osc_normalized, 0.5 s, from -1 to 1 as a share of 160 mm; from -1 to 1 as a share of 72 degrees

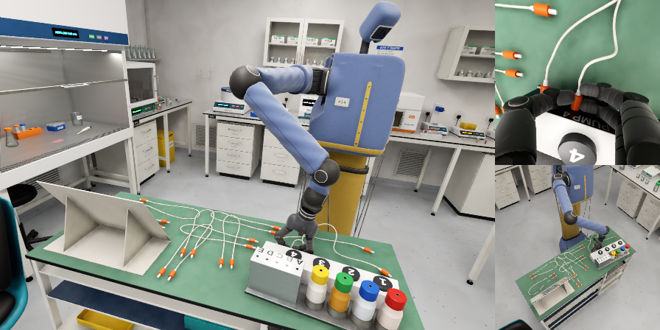R 724 -108 38, -1 -20 -98, -16 97 -20, 6, tips 0 -15 159, 15 12 161, -15 14 161. Base. Camera 1546 7 718, -86 -33 -38, -38 92 6

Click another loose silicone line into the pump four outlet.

[-0.027, -0.002, -0.003, 0.000, 0.000, 0.000, 1.00, 0.000, 0.000, 0.000, 0.000, 0.000, 0.000, 0.000, 0.000, 0.000, 0.000, 0.000, 0.000]
